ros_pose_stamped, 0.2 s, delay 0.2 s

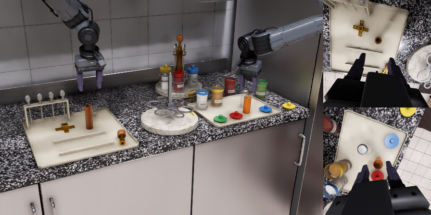R 154 -289 967, 13 -22 -97, -86 -51 0, 46. L 252 375 1041, 21 0 -98, 0 -100 0, 59. Base. Camera -1056 720 1522, 83 -41 -39, -44 -90 1
right_pose: {position: {x: 0.1538, y: -0.2889, z: 0.9668}, orientation: {x: 0.860, y: -0.493, z: 0.114, w: 0.064}}
right_gripper: {position: 0.0456}
left_pose: {position: {x: 0.2523, y: 0.3750, z: 1.0413}, orientation: {x: 0.995, y: -0.001, z: 0.104, w: 0.001}}
left_gripper: {position: 0.0586}
base: {forward: 0.0000, left: 0.0000, turn_left: 0.000}

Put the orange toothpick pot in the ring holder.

right_pose: {position: {x: 0.1531, y: -0.2887, z: 0.9249}, orientation: {x: 0.860, y: -0.493, z: 0.114, w: 0.064}}
left_pose: {position: {x: 0.2520, y: 0.3751, z: 1.0413}, orientation: {x: 0.995, y: -0.001, z: 0.104, w: 0.000}}
